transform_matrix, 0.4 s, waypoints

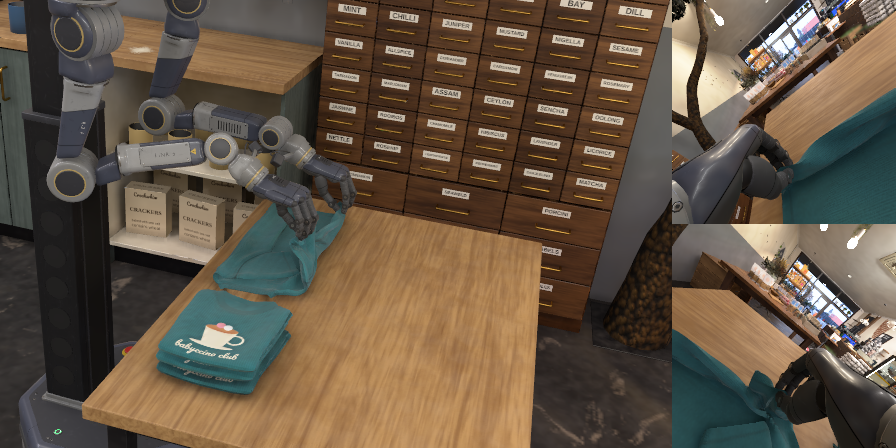R 485 -85 898, 34 1 -94, 94 3 34, 0, tips 15 43 122, 21 57 125, 4 56 124, -13 53 122, -28 55 109. L 503 172 844, 35 0 -94, -94 -1 -35, 0, tips 16 -42 123, 21 -56 125, 4 -54 125, -13 -50 122, -27 -52 109. Base. Camera 884 -1492 1642, -20 87 -44, 96 27 9
right matrix: -0.033 0.939 0.342 0.485 0.999 0.033 0.006 -0.085 -0.006 0.342 -0.940 0.898; gripper: 0.000; thumb: 0.015 0.043 0.122; index: 0.021 0.057 0.125; middle: 0.004 0.056 0.124; ring: -0.013 0.053 0.122; little: -0.028 0.055 0.109
left matrix: 0.012 -0.938 0.346 0.503 -1.000 -0.013 0.001 0.172 0.003 -0.346 -0.938 0.844; gripper: 0.000; thumb: 0.016 -0.042 0.123; index: 0.021 -0.056 0.125; middle: 0.004 -0.054 0.125; ring: -0.013 -0.050 0.122; little: -0.027 -0.052 0.109
base: 0.000 0.000 0.000

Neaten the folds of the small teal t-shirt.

right matrix: 0.060 0.911 0.408 0.448 0.998 -0.051 -0.034 -0.087 -0.011 0.410 -0.912 0.881; thumb: 0.017 0.055 0.117; index: 0.021 0.048 0.122; middle: 0.004 0.053 0.123; little: -0.027 0.056 0.109
left matrix: 0.013 -0.909 0.416 0.491 -1.000 -0.013 0.003 0.173 0.003 -0.416 -0.909 0.842; thumb: 0.018 -0.056 0.117; index: 0.020 -0.045 0.121; middle: 0.004 -0.050 0.123
